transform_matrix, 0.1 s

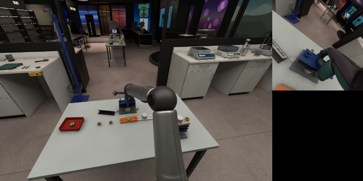R 731 18 86, 0 0 -100, 100 -10 0, 40, tips 15 20 124, 23 75 126, 6 75 125, -10 42 56, -22 41 51. Base. Camera 30 131 672, 81 -22 -54, -26 -97 0
matrix: 0.099 0.995 0.002 0.731 0.995 -0.099 0.000 0.018 0.000 0.002 -1.000 0.086; gripper: 0.040; thumb: 0.015 0.020 0.124; index: 0.023 0.075 0.126; middle: 0.006 0.075 0.125; ring: -0.010 0.042 0.056; little: -0.022 0.041 0.051
base: 0.000 0.000 0.000

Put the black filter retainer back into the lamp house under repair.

matrix: 0.098 0.995 0.002 0.731 0.995 -0.098 0.000 0.018 0.000 0.002 -1.000 0.085; gripper: 0.027; thumb: 0.015 0.019 0.124; index: 0.023 0.076 0.126; middle: 0.006 0.076 0.125; ring: -0.010 0.041 0.056; little: -0.021 0.041 0.052
